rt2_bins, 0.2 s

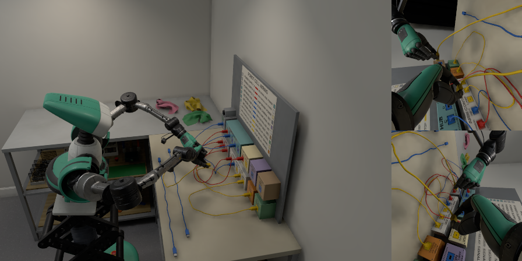R 615 -103 197, 71 -1 -71, 2 100 1, 3, tips 16 34 124, 16 58 125, 7 45 63, -10 43 56, -22 42 51. L 618 53 151, 71 -1 -70, 1 100 0, 4, tips 16 -33 124, 16 -59 125, 6 -45 64, -10 -43 57, -22 -41 52. Base. Camera 314 -1349 1091, 17 86 -48, 98 -20 -1

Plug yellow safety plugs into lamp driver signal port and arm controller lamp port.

0 128 128 128 128 128 128 255 128 128 128 128 128 128 128 128 128 128 128 128 128 128 128 128 128 128 128 128 128 255 128 128 128 128 128 128 128 128 128 128 128 128 128 128 128 152 126 128
